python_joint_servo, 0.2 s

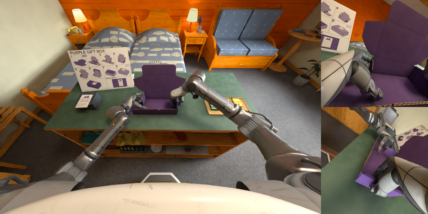R joints 39 36 -40 107 68 -79 -25, 598 -107 53, -1 -10 -99, 14 99 -10, 4, tips 16 36 133, 20 65 135, 7 49 70, -11 46 63. L joints 10 26 -28 104 32 -24 55, 648 106 34, 25 -83 -50, -96 -15 -23, 65, tips 10 0 135, 15 -115 133, 7 -47 79, -11 -44 70. Torso joints 794. Base. Head 0 52. Camera 143 -2 629, 60 0 -80, 0 -100 0
right.servo_j([0.685, 0.625, -0.693, 1.867, 1.181, -1.383, -0.430])
right.gripper.move(0.004)
right.move_thumb(0.016, 0.036, 0.133)
right.move_index(0.020, 0.065, 0.135)
right.move_middle(0.007, 0.049, 0.070)
right.move_ring(-0.011, 0.046, 0.063)
left.servo_j([0.168, 0.450, -0.490, 1.815, 0.553, -0.413, 0.960])
left.gripper.move(0.065)
left.move_thumb(0.010, 0.000, 0.135)
left.move_index(0.015, -0.115, 0.133)
left.move_middle(0.007, -0.047, 0.079)
left.move_ring(-0.011, -0.044, 0.070)
torso.move(0.794)
base.move(0.000, 0.000, 0.000)
head.move(-0.002, 0.909)

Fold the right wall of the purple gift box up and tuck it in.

right.servo_j([0.682, 0.633, -0.676, 1.867, 1.205, -1.379, -0.441])
right.gripper.move(0.000)
right.move_thumb(0.018, 0.061, 0.123)
right.move_index(0.023, 0.035, 0.121)
right.move_middle(0.007, 0.048, 0.070)
left.servo_j([0.163, 0.451, -0.506, 1.788, 0.547, -0.361, 0.919])
left.gripper.move(0.068)
left.move_thumb(0.009, 0.005, 0.134)
left.move_index(0.017, -0.111, 0.134)
